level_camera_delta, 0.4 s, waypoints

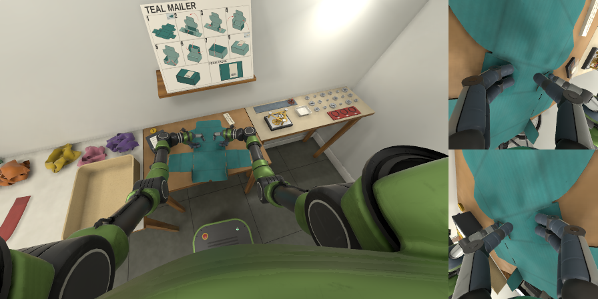R -42 812 555, -59 79 17, 76 61 -21, 36, tips 0 -26 145, 12 27 147, -12 27 147. L -155 816 546, 55 79 25, 72 -61 33, 31, tips 0 26 146, 12 -24 146, -12 -22 146. Base. Camera 851, 0 86 52, 100 0 0

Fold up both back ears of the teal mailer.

R533475449498498494505t500500500i500498499m500511501 L474473445497501505503t500500500i500498501m500495502 B500500500
